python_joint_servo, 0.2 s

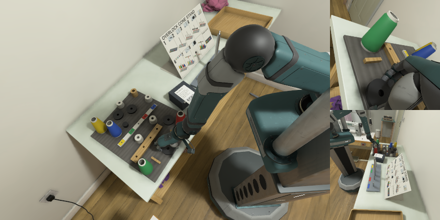R joints -86 54 113 -24 0, 78 528 824, 0 0 -100, 6 100 0, 55, tips 15 10 124, 21 82 126, 4 79 125. Torso joints 719. Base. Camera -231 465 1636, 55 7 -83, -5 -99 -11
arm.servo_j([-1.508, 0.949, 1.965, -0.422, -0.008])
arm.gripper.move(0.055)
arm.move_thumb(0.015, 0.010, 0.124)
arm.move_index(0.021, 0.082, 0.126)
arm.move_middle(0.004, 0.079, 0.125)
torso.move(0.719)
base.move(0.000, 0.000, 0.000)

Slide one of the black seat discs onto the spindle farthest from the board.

arm.servo_j([-1.505, 0.871, 2.004, -0.380, -0.005])
arm.gripper.move(0.040)
arm.move_thumb(0.015, 0.013, 0.124)
arm.move_index(0.021, 0.080, 0.126)
arm.move_middle(0.004, 0.078, 0.125)
